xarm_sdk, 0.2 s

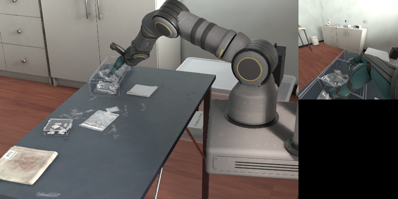R 554 -425 55, 67 -3 -74, -5 -100 0, 75, tips 14 -7 104, 18 81 105, 3 81 105. Base. Camera 138 1190 754, 15 -88 -45, -99 -16 -3
arm.set_servo_cartesian([553.9, -425.3, 54.7, -180.0, -42.2, -3.0])
arm.set_gripper_position(792)
arm.move_thumb(14.2, -6.7, 104.1)
arm.move_index(18.0, 80.8, 105.2)
arm.move_middle(3.1, 81.1, 105.2)
base.move(0.0, 0.0, 0.0)

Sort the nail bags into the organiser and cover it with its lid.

arm.set_servo_cartesian([553.7, -425.3, 56.4, -179.9, -42.0, -3.0])
arm.set_gripper_position(625)
arm.move_thumb(11.2, 17.3, 106.1)
arm.move_index(17.0, 58.9, 105.2)
arm.move_middle(3.2, 71.3, 105.0)
base.move(0.1, 0.0, 0.0)
